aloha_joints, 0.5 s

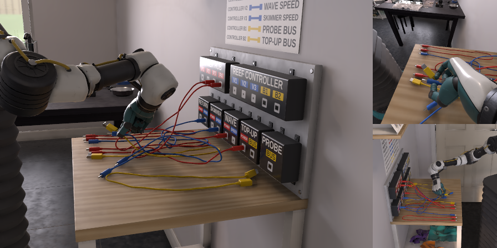R joints 0 52 100 95 -85 -29, 332 -322 65, -42 30 -85, 65 76 -5, 5, tips 17 33 107, 18 59 107, 7 45 62, -10 43 56, -22 42 51. Torso joints 402. Base. Camera -252 -1156 373, 69 68 -26, 70 -71 1
[0.003, 0.905, 1.753, 1.663, -1.491, -0.506, 0.05, 0.017, 0.033, 0.107, 0.018, 0.059, 0.107, 0.007, 0.045, 0.062, -0.010, 0.043, 0.056, -0.022, 0.042, 0.051, 0.402, 0.000, 0.000, 0.000]

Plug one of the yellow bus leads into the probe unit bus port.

[0.039, 0.900, 1.870, 1.448, -1.267, 0.255, 0.00, 0.019, 0.049, 0.098, 0.021, 0.043, 0.099, 0.007, 0.045, 0.063, -0.011, 0.043, 0.056, -0.021, 0.042, 0.051, 0.402, 0.000, 0.000, 0.000]
